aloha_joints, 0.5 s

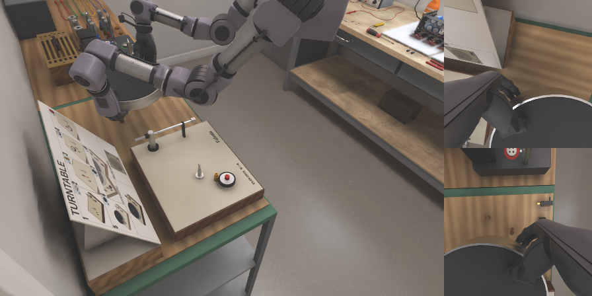R joints 31 -8 74 15 -104 98, 572 -106 1064, 0 85 -52, 0 -52 -86, 44, tips 15 19 124, 23 78 126, 5 78 126, -14 81 122, -33 71 109. L joints 31 -6 75 17 -104 97, 569 121 1063, 0 -86 -52, 0 -52 86, 44, tips 15 -18 124, 23 -77 126, 5 -77 126, -14 -80 122, -33 -69 109. Torso joints 758. Base. Camera 96 872 1697, 8 -69 -72, -99 -16 4
[0.539, -0.102, 1.307, 0.304, -1.819, 1.698, 0.46, 0.015, -0.018, 0.124, 0.023, -0.077, 0.126, 0.005, -0.077, 0.126, -0.014, -0.080, 0.122, -0.033, -0.069, 0.109, 0.547, -0.138, 1.293, 0.269, -1.807, 1.714, 0.46, 0.015, 0.019, 0.124, 0.023, 0.078, 0.126, 0.005, 0.078, 0.126, -0.014, 0.081, 0.122, -0.033, 0.071, 0.109, 0.758, 0.000, 0.000, 0.000]

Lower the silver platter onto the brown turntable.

[0.547, -0.107, 1.303, 0.280, -1.823, 1.696, 0.30, 0.020, -0.056, 0.111, 0.021, -0.053, 0.120, 0.005, -0.062, 0.121, -0.014, -0.073, 0.121, -0.032, -0.069, 0.109, 0.556, -0.142, 1.287, 0.250, -1.812, 1.716, 0.30, 0.020, 0.057, 0.111, 0.021, 0.053, 0.119, 0.005, 0.063, 0.122, -0.014, 0.074, 0.121, -0.033, 0.071, 0.109, 0.758, -0.108, 0.093, -0.006]
